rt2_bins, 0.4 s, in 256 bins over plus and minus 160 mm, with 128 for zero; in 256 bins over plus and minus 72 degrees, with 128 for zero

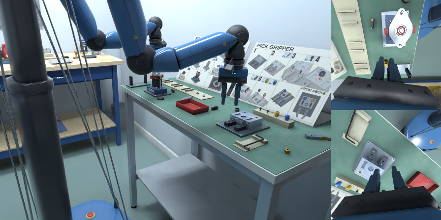R 417 -424 98, 0 1 -100, -58 82 0, 34. L 537 135 120, 1 0 -100, -92 39 0, 15. Base. Camera -318 -892 380, 63 69 -36, 74 -67 1

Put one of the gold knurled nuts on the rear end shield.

0 117 51 126 128 128 109 163 115 117 140 128 129 185 231 128 128 128
